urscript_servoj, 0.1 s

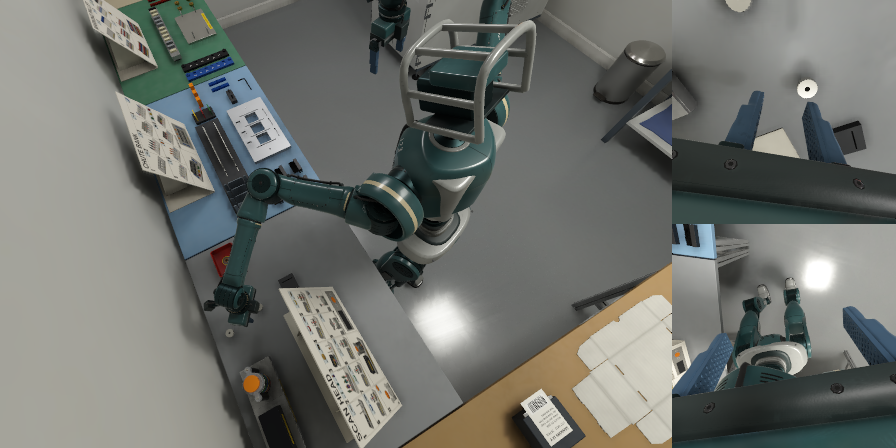R joints 153 35 -111 102 -38 99 -118, 324 -139 1352, 0 0 -100, 0 -100 0, 110. L joints 92 22 111 93 89 69 99, 233 623 949, 0 0 -100, 55 -84 0, 40. Torso joints 488. Base. Camera -145 578 2004, 32 -31 -90, -75 -66 -5
servoj([2.6759, 0.6139, -1.9290, 1.7864, -0.6549, 1.7312, -2.0601]) # right
rq_move(0) # right
servoj([1.6077, 0.3775, 1.9299, 1.6291, 1.5549, 1.1957, 1.7264]) # left
rq_move(163) # left
set_torso([0.488])
set_base([0.000, 0.000, 0.0000])

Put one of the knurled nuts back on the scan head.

servoj([1.5920, 0.3089, 1.9790, 1.6736, 1.5924, 1.1555, 1.8736]) # left
set_base([0.000, 0.000, 0.0001])
